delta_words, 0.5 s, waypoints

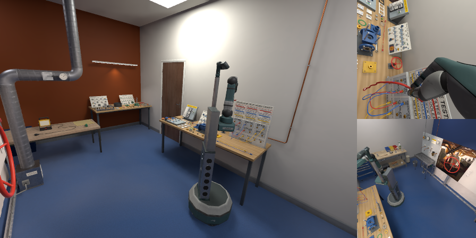R 767 288 2031, 24 97 -8, 10 6 99, 0, tips 15 38 125, 16 54 126, 6 45 63. Base. Camera 1711, 2 28 96, 100 -5 0

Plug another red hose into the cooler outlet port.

R right 0 tipaway 0t501512496i502486496m500500500 B500500500
